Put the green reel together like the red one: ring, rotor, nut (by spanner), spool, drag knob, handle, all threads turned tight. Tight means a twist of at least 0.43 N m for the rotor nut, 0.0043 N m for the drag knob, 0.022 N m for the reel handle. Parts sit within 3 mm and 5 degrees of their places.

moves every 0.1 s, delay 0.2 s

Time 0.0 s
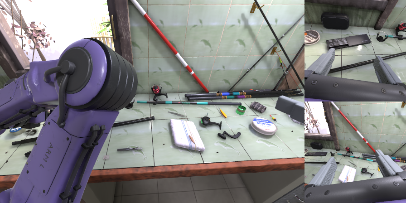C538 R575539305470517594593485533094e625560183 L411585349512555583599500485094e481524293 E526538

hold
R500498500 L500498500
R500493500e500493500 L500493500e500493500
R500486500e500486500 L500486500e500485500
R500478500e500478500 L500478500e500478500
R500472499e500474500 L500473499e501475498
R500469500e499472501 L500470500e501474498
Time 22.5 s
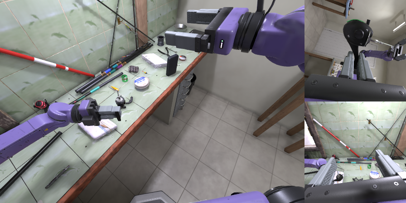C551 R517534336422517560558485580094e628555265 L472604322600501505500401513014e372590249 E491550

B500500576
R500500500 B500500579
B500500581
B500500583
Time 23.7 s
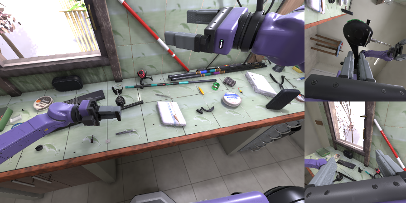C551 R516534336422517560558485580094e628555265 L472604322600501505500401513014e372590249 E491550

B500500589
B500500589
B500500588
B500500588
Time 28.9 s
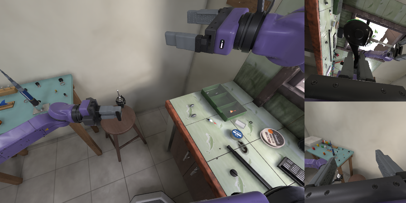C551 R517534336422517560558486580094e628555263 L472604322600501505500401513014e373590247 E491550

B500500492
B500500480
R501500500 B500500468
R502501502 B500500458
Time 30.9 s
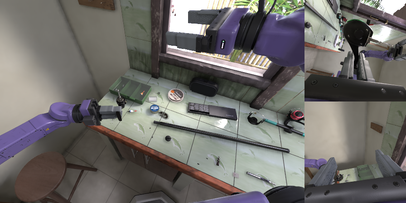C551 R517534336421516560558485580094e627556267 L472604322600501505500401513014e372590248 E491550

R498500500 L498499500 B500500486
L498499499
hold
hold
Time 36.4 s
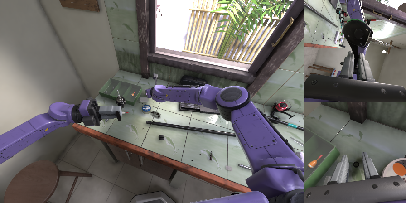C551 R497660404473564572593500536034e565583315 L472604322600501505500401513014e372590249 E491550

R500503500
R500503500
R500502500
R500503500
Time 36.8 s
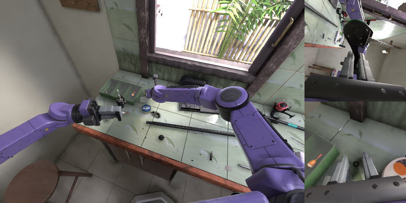C551 R497661404473564572593500536034e565584315 L472604322600501505500401513014e372590249 E491550

R500504500
R500500500
hold
hold
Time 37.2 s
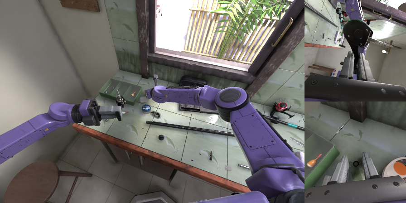C551 R497661405473564572593500536034e565584315 L472604322600501505500401513014e372590250 E491550

hold
hold
hold
hold
R499500500499501499497
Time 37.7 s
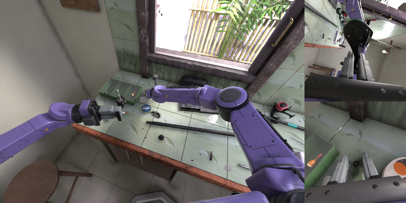C551 R497661404473564572593500536034e565584315 L472604322600501505500401513014e372590250 E491550

hold
hold
R500500500500500500497
hold
R501500500500500501497
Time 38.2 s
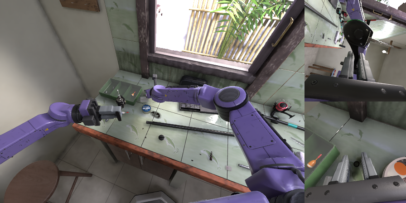C551 R496661404474565571594500535031e564584315 L472604322600501505500401513014e372590249 E491550

hold
R500500500500500500497
hold
R500500500500500500497
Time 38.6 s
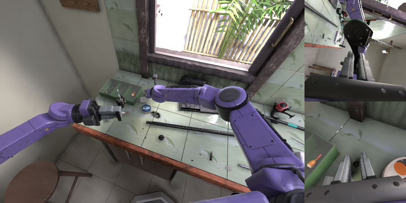C551 R496661404473565571594500535025e564584315 L472604322600501505500401513014e372590249 E491550

hold
R500500500500500500497
hold
R500500500500500500497
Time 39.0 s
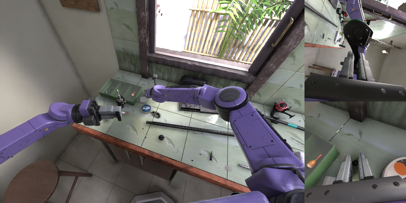C551 R496661404473565571594500535019e564584315 L472604322600501505500401513014e372590249 E491550

hold
R500500500500500500497
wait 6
R500485499
R500468498500499500500
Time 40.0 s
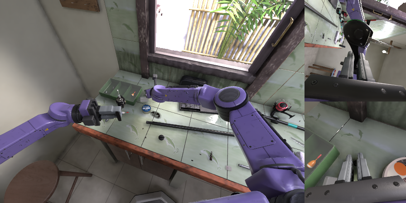C551 R496661404474565571594500535014e564584315 L472604322600501505500401513014e372590249 E491550

R499451495500497500500
R499444488499494499500
R497443478499493499500
R496446468499492499500
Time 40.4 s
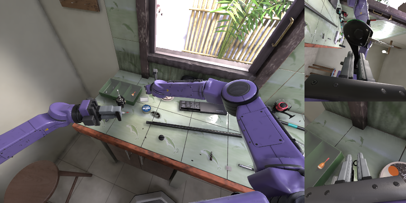C551 R496649403472565571593500537014e567577315 L472604322600501505500401513014e372590249 E491550

R495452459499492500500
R494457452499492500500
R494461449499492500500
R494462447499492499500
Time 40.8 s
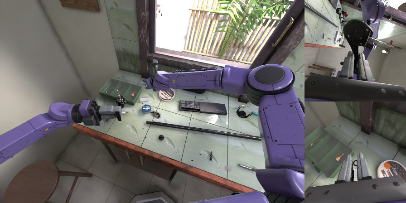C551 R495630391466566567589500546014e577562313 L472604322600501505500401513014e372590249 E491550

R494463447500492499500
R494463447500492500500
R494463447500491500500
R494462447500491500500
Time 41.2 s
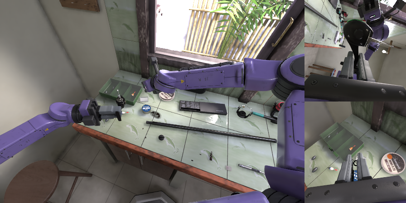C551 R493616372460566564584499554014e586552308 L472604322600501505500401513014e372590249 E491550

R494463447500492500500
R494463447500492500500
R494463447500492500500
R493463447500492500500
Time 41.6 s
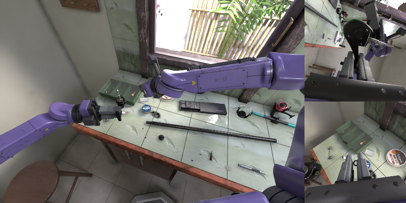C551 R490603353453566559578499562014e593544301 L472604322600501505500401513014e372590249 E491550

R493463447500492500500
R492464449501492501500
R489468456501493501500
R486476466500494501500
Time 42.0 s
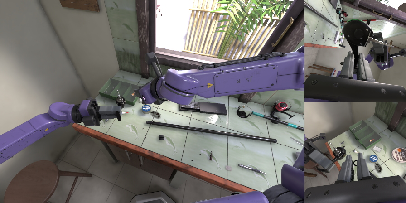C551 R488589334448565555572499570014e598537294 L472604322600501505500401513014e372590249 E491550

R483488483500496500500
R483499498
R488504505
hold
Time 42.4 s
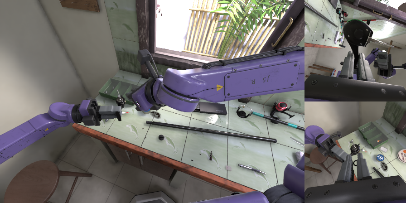C551 R482582324444564552567498574014e596532292 L472604322600501505500401513014e372590250 E491550

hold
R501499499
hold
R498500501
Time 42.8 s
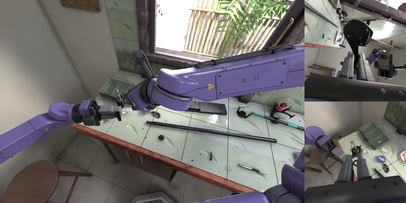C551 R481582325444564552567498574014e594532292 L472604322600501505500401513014e372590249 E491550

R492500507
R485499514
R479499519
R477499520
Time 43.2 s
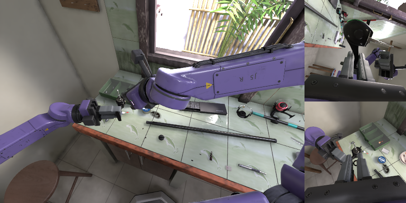C551 R479582326444564552567498574014e593532293 L472604322600501505500401513014e372590250 E491550

R478500519
R481500516
R486503512500500501500
R491505508
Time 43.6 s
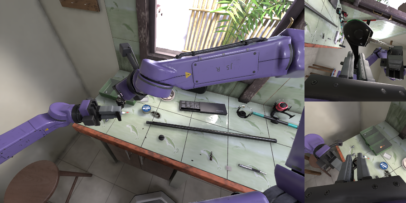C551 R471582333444564552567498574014e586531297 L472604322600501505500401513014e373590249 E491550

R496505505
R499503502
R500508500
R500515499
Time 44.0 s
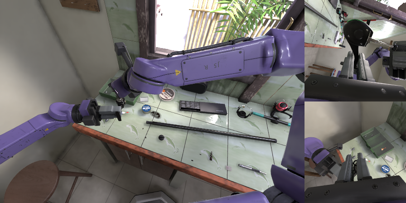C551 R468584336443564552567499575014e581532299 L472604322600501505500401513014e372590249 E491550

R500522499
R500523500
R500523501
R501521500
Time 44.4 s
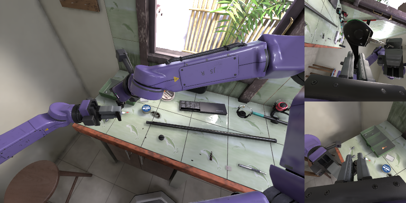C551 R468590336443564552567499575014e581534301 L472604322600501505500401513014e372590249 E491550

R501514500
hold
R500501500
hold
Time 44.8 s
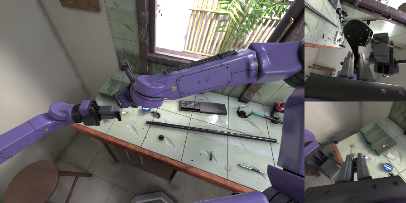C551 R468596336443564552567499575014e580537303 L472604322600501505500401513014e372590249 E491550

hold
R500501500499500499495
R500503500
R500505500
R500505499
